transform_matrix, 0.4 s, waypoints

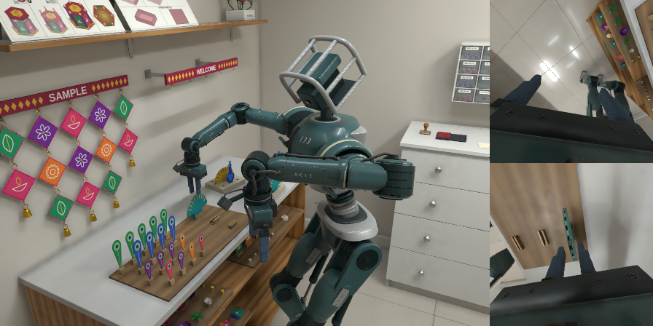R 483 -316 901, -1 0 -100, 78 -63 -1, 24. L 362 408 1081, 0 0 -100, 0 -100 0, 110. Base. Camera 534 1223 1632, -16 -91 -37, -98 19 -3
right matrix: 0.626 0.780 -0.010 0.483 0.780 -0.626 0.002 -0.316 -0.005 -0.009 -1.000 0.901; gripper: 0.024
left matrix: 1.000 0.001 0.000 0.362 0.001 -1.000 0.000 0.408 0.000 0.000 -1.000 1.081; gripper: 0.110
base: 0.000 0.000 0.000

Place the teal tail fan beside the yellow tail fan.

right matrix: 0.639 0.769 0.003 0.479 0.769 -0.639 0.002 -0.318 0.004 0.001 -1.000 0.857
